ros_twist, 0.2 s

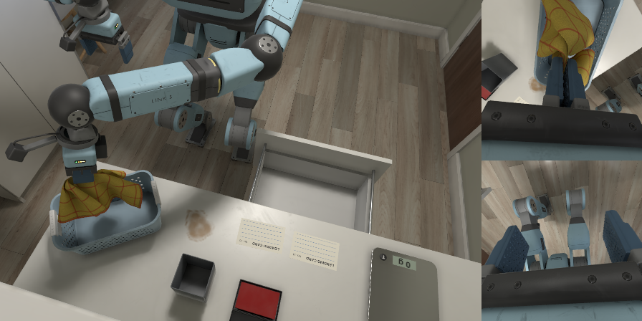R 471 -132 1078, 0 0 -100, 0 -100 0, 94. L 814 -20 1064, 32 -12 -94, -78 -59 -19, 3. Camera 1034 361 1659, -50 -11 -86, -26 96 3

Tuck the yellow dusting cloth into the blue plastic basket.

right_twist: {linear: {x: 0.000, y: 0.000, z: 0.000}, angular: {x: 0.00, y: 0.00, z: 0.00}}
right_gripper: {position: 0.094}
left_twist: {linear: {x: 0.001, y: 0.001, z: -0.156}, angular: {x: 0.05, y: 0.18, z: 0.01}}
left_gripper: {position: 0.000}
